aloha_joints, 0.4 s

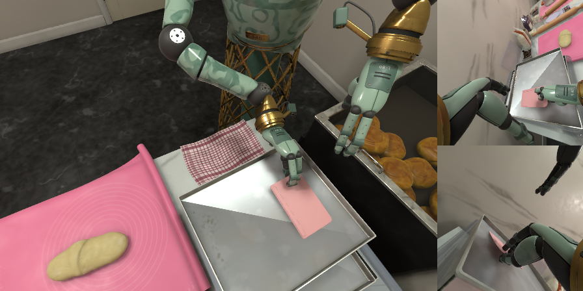R joints 65 -5 67 81 -20 58 -73, 422 165 861, 51 36 -78, 64 45 62, 7, tips 12 29 106, 18 47 106, 3 49 105. L joints 163 -18 -22 133 -83 28 83, 377 211 1015, 0 0 -100, -100 0 0, 81, tips 13 10 103, 18 -89 104, 3 -90 105. Torso joints 693. Camera 682 93 1355, -50 -18 -85, -32 95 -1
[2.848, -0.316, -0.380, 2.323, -1.450, 0.492, 1.451, 1.00, 0.013, 0.010, 0.103, 0.018, -0.089, 0.104, 0.003, -0.090, 0.105, 1.136, -0.084, 1.175, 1.415, -0.349, 1.011, -1.266, 0.09, 0.012, 0.029, 0.106, 0.018, 0.047, 0.106, 0.003, 0.049, 0.105, 0.693]

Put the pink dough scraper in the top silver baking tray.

[2.852, -0.318, -0.379, 2.326, -1.450, 0.492, 1.451, 1.00, 0.013, 0.010, 0.103, 0.018, -0.089, 0.104, 0.003, -0.090, 0.105, 1.198, -0.075, 1.191, 1.482, -0.169, 1.016, -1.358, 0.14, 0.012, 0.025, 0.105, 0.018, 0.050, 0.105, 0.003, 0.052, 0.104, 0.693]
